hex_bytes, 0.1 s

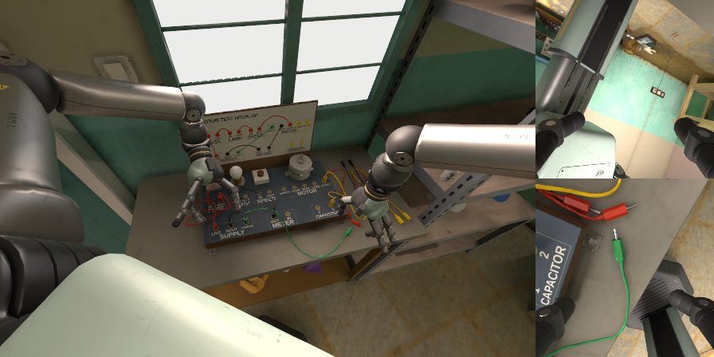R 266 577 307, -3 100 -3, 66 -1 -75, 80, tips 0 -52 145, 23 103 129, 0 46 146, -23 103 129. L -126 469 276, 35 45 -83, 79 33 51, 76, tips 0 52 145, 23 -99 132, 0 -42 146, -23 -100 131. Base. Head 22 50. Camera 684, 0 77 64, 100 0 0

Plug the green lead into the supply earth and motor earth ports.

84A84D89F80582679E73D8008008008008008008007ED8048008008008008008008008008008B18007DD7F980080080080082B7FF800800800800800800800800
